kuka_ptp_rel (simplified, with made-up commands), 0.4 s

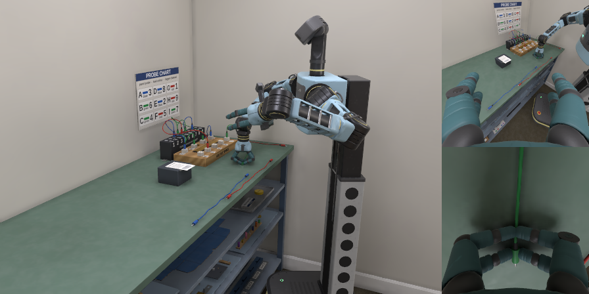R joints 57 69 -93 120 61 -67 -115, 344 -260 -9, 0 0 -100, -99 12 0, 0, tips 19 -6 108, 19 7 108, -19 11 107, -19 -11 107. L joints 139 106 -112 82 -37 103 -160, 361 462 391, 31 -86 -40, -94 -34 0, 112, tips 19 66 131, 19 -66 131, -19 -66 131, -19 66 131. Torso joints 773. Base. Camera 443 1759 685, 1 -96 -28, -100 -1 0

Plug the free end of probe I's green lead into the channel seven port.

R: PTP_REL {A1 2.79, A2 3.21, A3 2.38, A4 4.52, A5 2.97, A6 -3.91, A7 -0.72}
R: SET_thumb({thumb_x 0.0, thumb_y 1.4, thumb_z -1.3})
R: SET_index({index_x 0.0, index_y -1.8, index_z -1.4})
R: SET_middle({middle_x 0.0, middle_y -1.9, middle_z -2.1})
R: SET_ring({ring_x 0.0, ring_y 1.9, ring_z -1.2})
L: PTP_REL {A1 0.03, A2 0.21, A3 0.13, A4 0.09, A5 -0.07, A6 0.14, A7 0.01}
